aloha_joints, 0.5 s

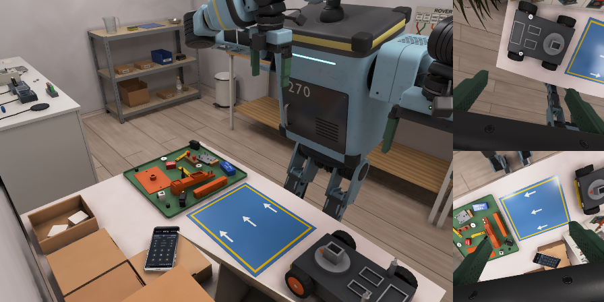R joints 118 7 -67 97 -69 111 -74, 329 22 1253, -4 2 -100, 14 99 2, 110. L joints 10 119 13 112 121 -86 29, 353 427 1197, 1 -2 -100, 6 -100 2, 110. Torso joints 496. Base. Camera 945 579 1517, -55 -66 -51, -76 65 -2
[0.168, 2.082, 0.226, 1.954, 2.113, -1.500, 0.505, 1.00, 2.051, 0.120, -1.161, 1.693, -1.203, 1.932, -1.300, 1.00, 0.496, 0.000, 0.000, 0.000]

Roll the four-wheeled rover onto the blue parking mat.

[0.377, 1.963, -0.010, 1.968, 2.041, -1.505, 0.555, 1.00, 2.047, 0.121, -1.163, 1.694, -1.205, 1.931, -1.301, 1.00, 0.497, 0.000, 0.000, 0.000]
